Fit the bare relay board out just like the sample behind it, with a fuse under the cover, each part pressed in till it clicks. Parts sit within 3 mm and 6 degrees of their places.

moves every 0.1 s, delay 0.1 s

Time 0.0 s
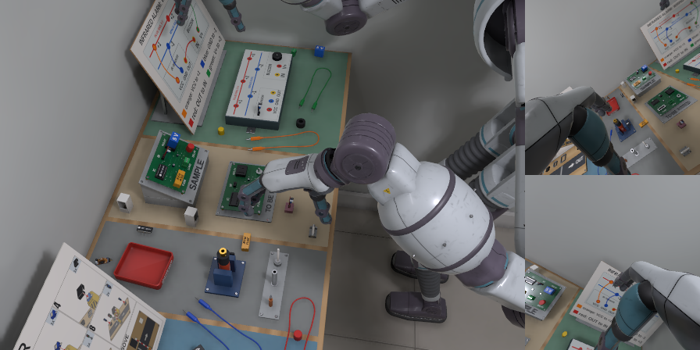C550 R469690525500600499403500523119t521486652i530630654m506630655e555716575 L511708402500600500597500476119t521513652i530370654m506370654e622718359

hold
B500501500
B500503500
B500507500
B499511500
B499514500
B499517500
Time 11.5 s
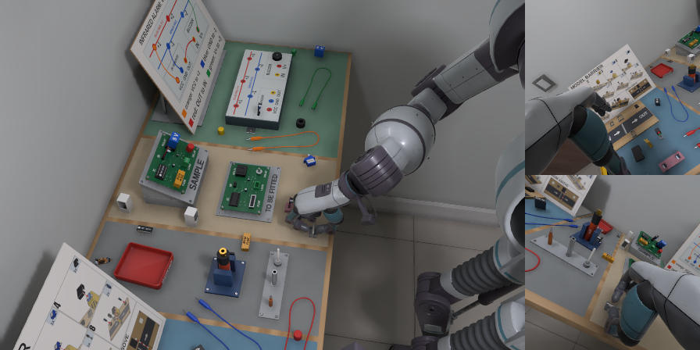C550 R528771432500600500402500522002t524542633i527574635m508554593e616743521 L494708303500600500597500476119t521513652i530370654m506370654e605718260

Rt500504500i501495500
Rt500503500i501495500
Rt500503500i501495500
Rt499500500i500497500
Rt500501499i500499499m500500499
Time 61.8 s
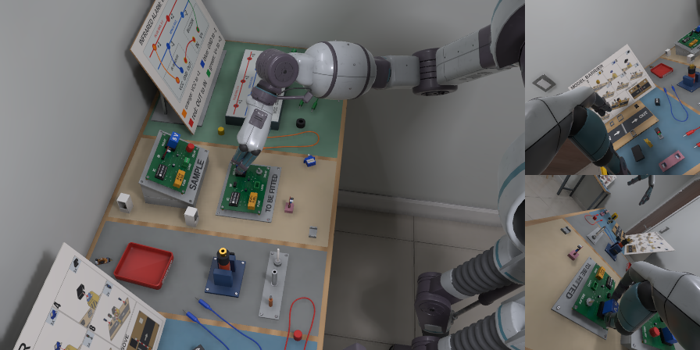C550 R486760475466594501474491404010t521538653i523580654m509556579e612735531 L495708303500600500597500476119t521513652i530370654m506370654e606718260

hold
hold
hold
Rt501524492
hold
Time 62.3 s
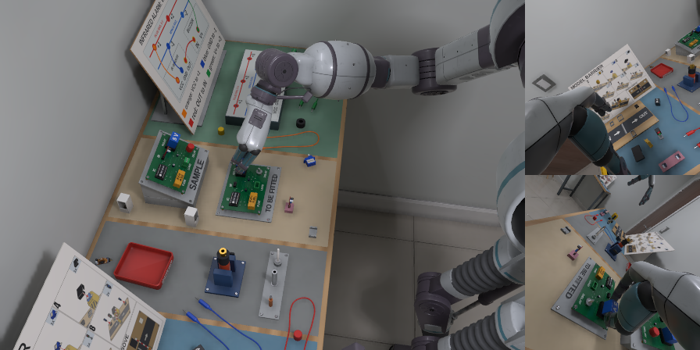C550 R486760475466594501474491404010t521538653i523580654m509556579e612735531 L494708303500600500597500476119t521513652i530370654m506370654e605718260

R499501500
R500503500
hold
R500503500500500499500
hold
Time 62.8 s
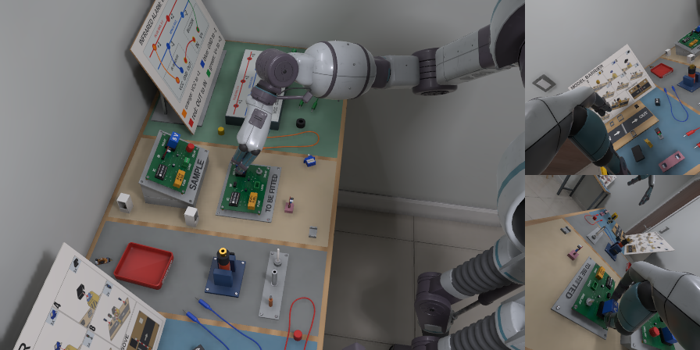C550 R486760475465594501474491404010t521538653i523580654m509556579e612735531 L494708303500600500597500476119t521513652i530370654m506370654e605718260

hold
hold
R500504500t502527490i505472490
R500506500t502529489i505470489
R500507499t502530489
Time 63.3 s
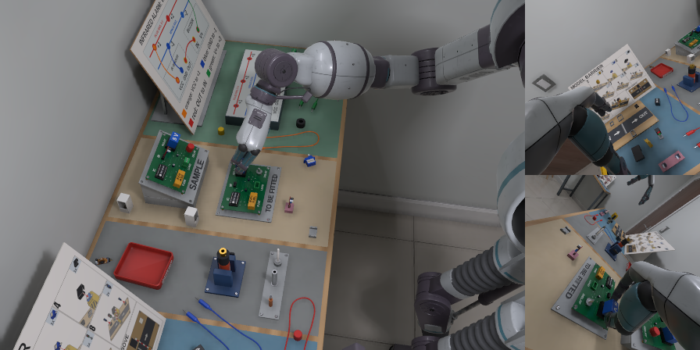C550 R486760476466594501474491404009t521538653i523580654m509556579e612735531 L494708303500600500597500476119t521513652i530370654m506370654e606718260

R500508500500500500500i506469488
R499507500
R499507500t504529489i505469488
hold
hold
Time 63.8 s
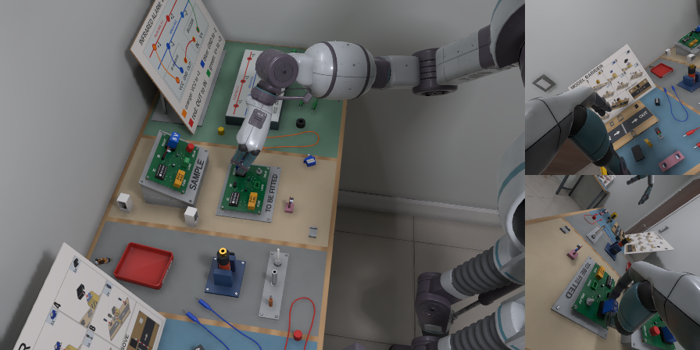C550 R486760476466594501473491404009t520539652i525580655m509556579e612735531 L495708303500600500597500476119t521513652i530370654m506370654e606718260

hold
hold
R498508500
R498509500
hold
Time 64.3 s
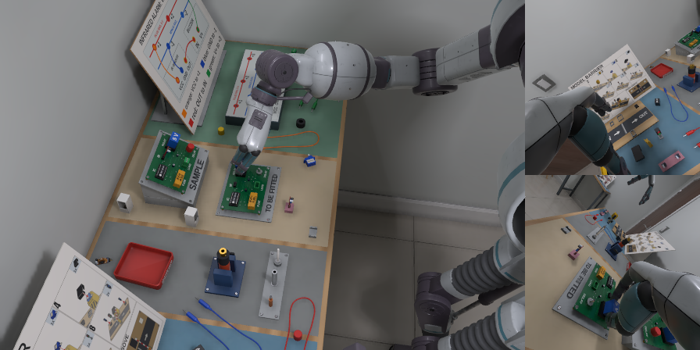C550 R486761475466594501474491404009t519539652i523580654m509556579e612735531 L495708303500600500597500476119t521513652i530370654m506370654e606718260

R498509500
R498509500
hold
hold
R499509500
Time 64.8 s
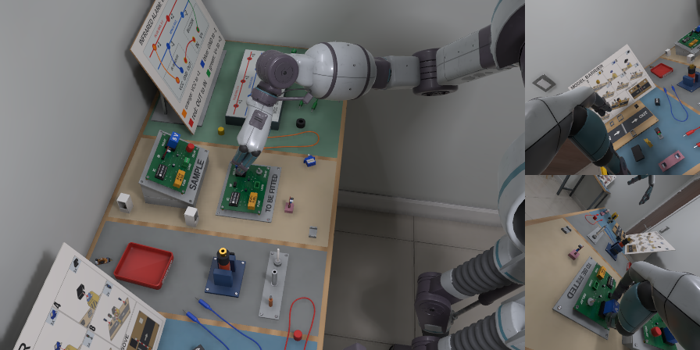C550 R486761475466594501474491404009t519539652i523580654m509556579e612735531 L495708303500600500597500476119t521513652i530370654m506370654e606718260

R500508500
R500509500
R500509500
hold
hold
hold
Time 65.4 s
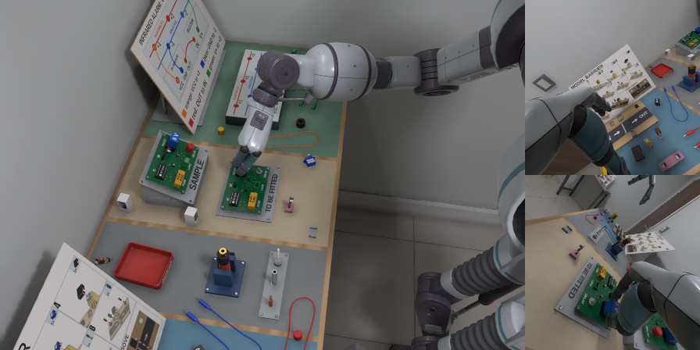C550 R486761475465594501473491404009t518539652i523580654m509556579e613735531 L495708303500600500597500476119t521513652i530370654m506370654e606718260

R499506500t503515496i502484496
R500503500t501500500i500499500
Rt500499500i500501500
R499503500
Rt500500499
R500501500t500499500i500501500
hold
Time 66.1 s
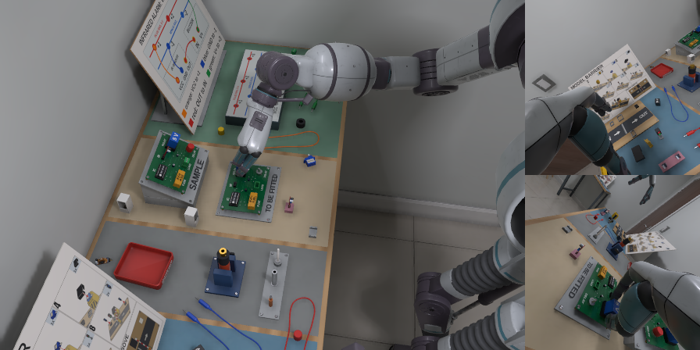C550 R486762475466594501474491404013t518536652i523582654m509556579e613735531 L494708303500600500597500476119t521513652i530370654m506370654e605718260

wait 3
R500490500
R501479502
R504474514500503500500
R509478528500507499500t504500501i500501500m500499514
R514484544500513499500t504501501i500498500e527489517
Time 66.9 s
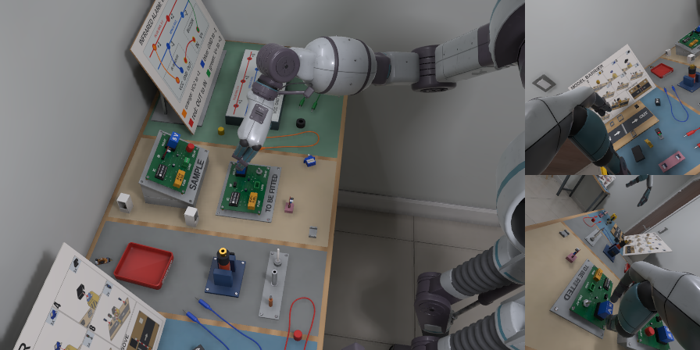C550 R487755477466594501473491404014t518535652i523583655m509556579e612733534 L494708303500600500597500476119t521513652i530370654m506370654e605718260

R518487555500518499500t504510498i502489497m500499509e536489517
R520491560500523499500t501501500i500498500m499500504
R519491561500526498500t500503500i500498500m500500501
R518491561500529498500t501509498i501493498m500500498e538491510
R518492561500531498500t500497501i500501501m500500501e536495504
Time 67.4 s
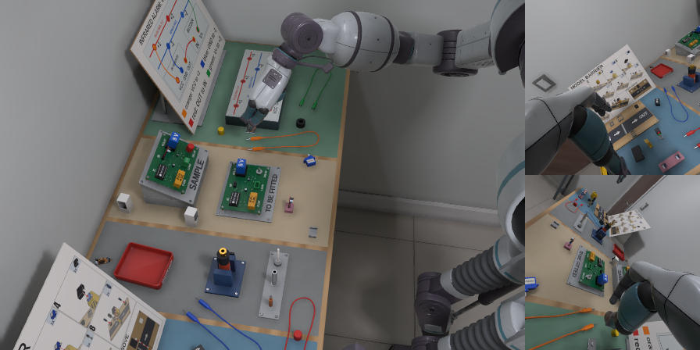C550 R496749504470595511443492418007t522539652i524579654m508554592e629727542 L494708303500600500597500476119t521513652i530370654m506370654e606718260

R518496560500533498500t499495501e533500498
R518498560500534498500i499506502e527502495
R517502560500534498500e522507491
R517505560500534499500e517510487
R517508560500534499500e512512485
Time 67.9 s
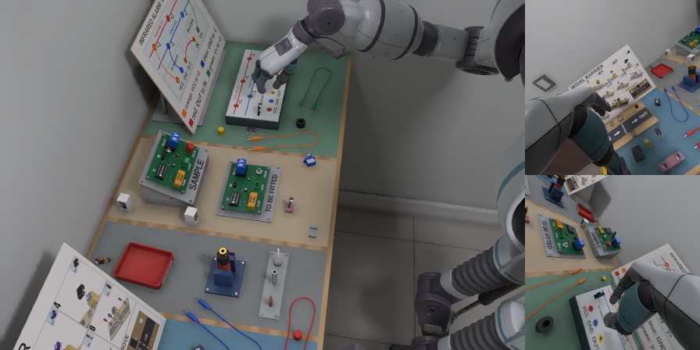C550 R505746535484596522408493461010t521537653i523580655m509554593e644727542 L494708303500600500597500476119t521513652i530370654m506370654e606718260

R517508561500534498500e507513485
R518508562500533498500e501513486
R518508563500532499500
R518509563500530499500
R518509563500527499500
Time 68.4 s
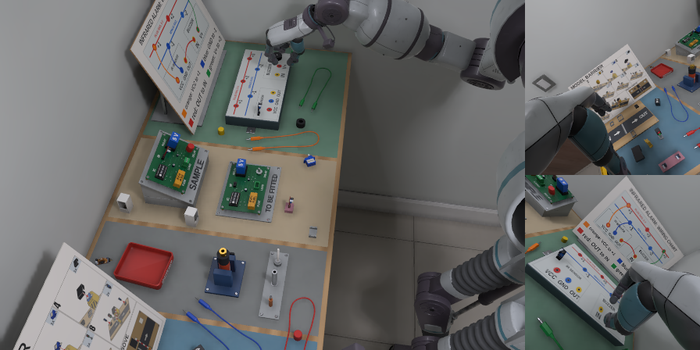C550 R515750566499597524402495517010t521537653i523580655m509554593e648732535 L494708303500600500597500476119t521513652i530370654m506370654e606718260

R517511559500523499500
R516513553500519500500
R512513541500513500500
R508510528501508499500
R504506514501504499500
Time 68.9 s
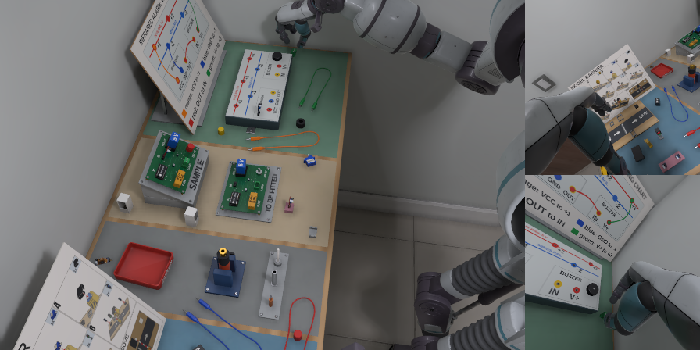C550 R523755594508598520414497551010t521537653i523580655m509554593e645734534 L494708303500600500597500476119t521513652i530370654m506370654e606718260

hold
hold
R500501499501500500500
hold
hold
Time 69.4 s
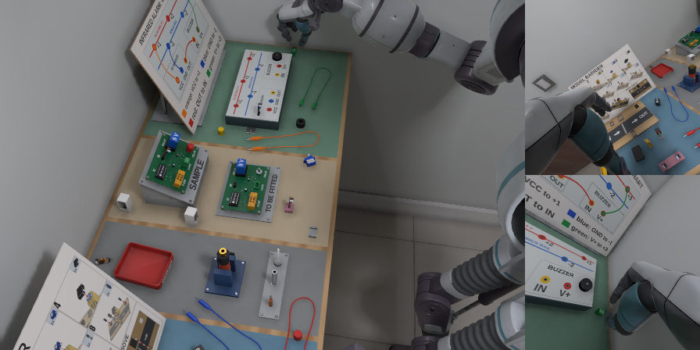C550 R525757597509597520416497554010t521537653i523580655m509554593e645734534 L494708303500600500597500476119t521513652i530370654m506370654e606718260

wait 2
R499502500
R499505501
R499506501500501500500
R499506501
R499506501
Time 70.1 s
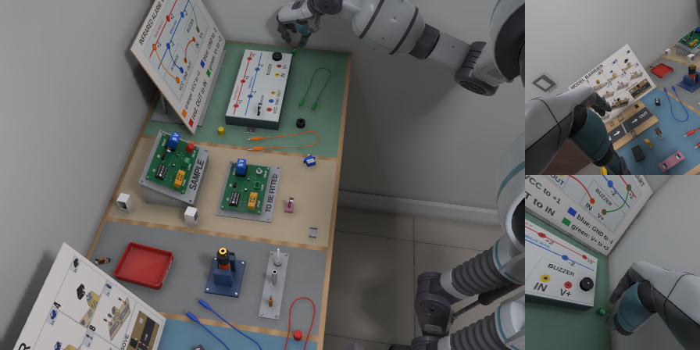C550 R524758597510597521416497555010t521537653i523580655m508554593e644734533 L494708303500600500597500476119t521513652i530370654m506370654e606718260

R499506501
R499506501
R499506500
R500507500
R500507500
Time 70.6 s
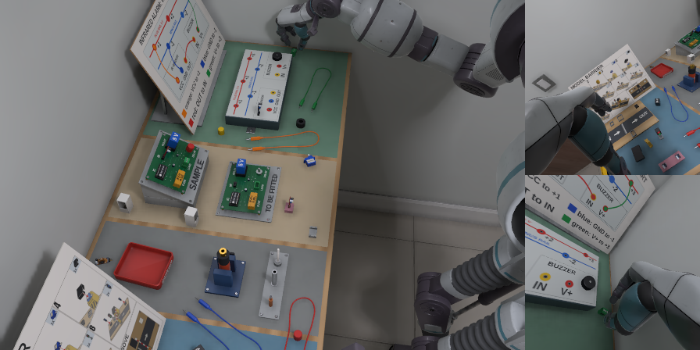C550 R524761598510597521417497555010t521537653i523580655m509554593e644735533 L494708303500600500597500476119t521513652i530370654m506370654e606718260

R500506500
R500506500
R500506500
R500506500
R500506500
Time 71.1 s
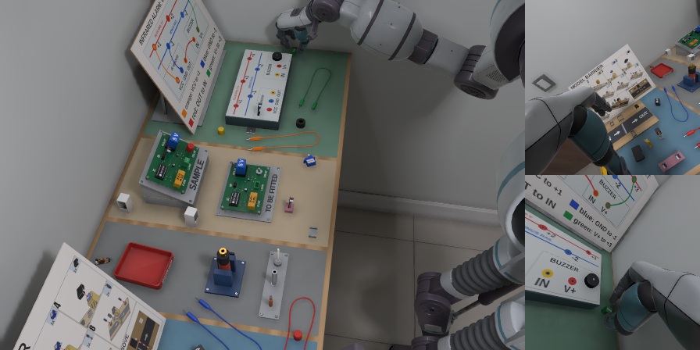C550 R524765598510597521417497555010t521537653i523580655m509554593e644736532 L494708303500600500597500476119t521513652i530370654m506370654e606718260

R501507500
R501507500
R500506500
R500506500
R500506500
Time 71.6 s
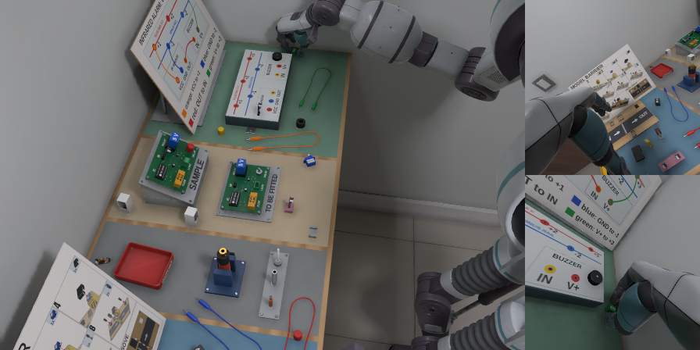C550 R524768598510597521417497555010t521537653i523580655m509554593e645736531 L494708303500600500597500476119t521513652i530370654m506370654e606718260

R500500500
hold
Rt501499500
hold
hold
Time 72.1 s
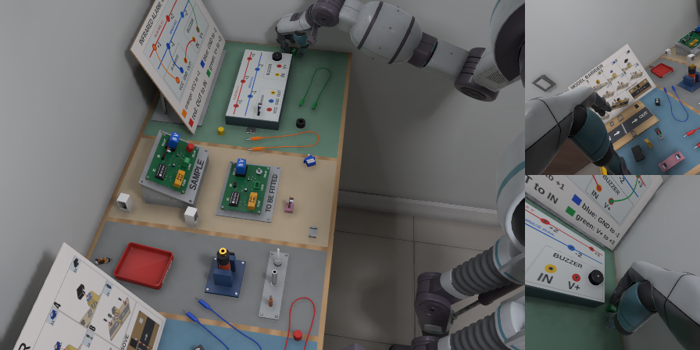C550 R524768598510597521417497555010t521536653i523580655m509554593e644737531 L494708303500600500597500476119t521513652i530370654m506370654e606718260

hold
R500498500
R500497500t500501500i500499500
Rt500504500i500495500
hold
Rt500504500i500495500
